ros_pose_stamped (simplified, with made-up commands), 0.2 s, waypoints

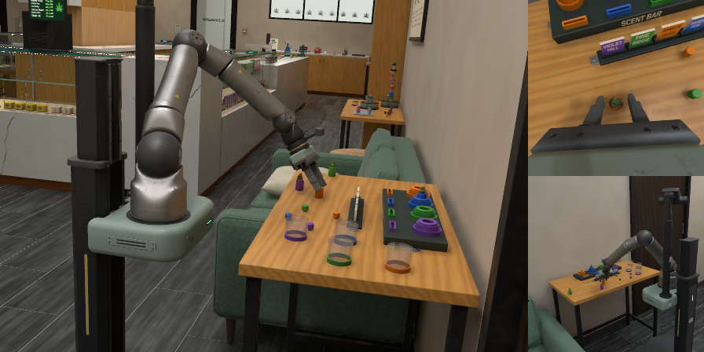R 415 363 40, 56 -10 -82, -17 -98 0, 42. Base. Camera 588 -1315 488, -20 95 -25, 97 22 6
pose: {position: {x: 0.4151, y: 0.3628, z: 0.0405}, orientation: {x: 0.950, y: -0.083, z: 0.299, w: 0.027}}
gripper: {position: 0.0425}
base: {forward: 0.0000, left: 0.0000, turn_left: 0.000}

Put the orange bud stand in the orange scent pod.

pose: {position: {x: 0.4150, y: 0.3629, z: 0.0406}, orientation: {x: 0.951, y: -0.084, z: 0.297, w: 0.028}}
gripper: {position: 0.0248}
